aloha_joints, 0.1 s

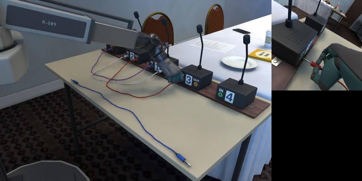R joints -7 71 184 -40 -56 99, 769 -6 32, 22 8 -97, 35 -94 0, 0, tips 18 37 105, 19 57 104, 7 33 70, -8 29 64, -17 31 56. Torso joints 697. Base. Camera 230 -865 549, 32 81 -49, 93 -37 -1
[-0.120, 1.243, 0.184, -0.703, -0.982, 1.735, 0.00, 0.018, 0.037, 0.105, 0.019, 0.057, 0.104, 0.007, 0.033, 0.070, -0.008, 0.029, 0.064, -0.017, 0.031, 0.056, 0.697, 0.000, 0.000, 0.000]

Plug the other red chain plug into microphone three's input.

[-0.121, 1.245, 0.188, -0.703, -0.984, 1.734, 0.00, 0.020, 0.056, 0.088, 0.022, 0.041, 0.094, 0.007, 0.033, 0.070, -0.008, 0.029, 0.063, -0.016, 0.031, 0.058, 0.697, 0.000, 0.000, 0.000]
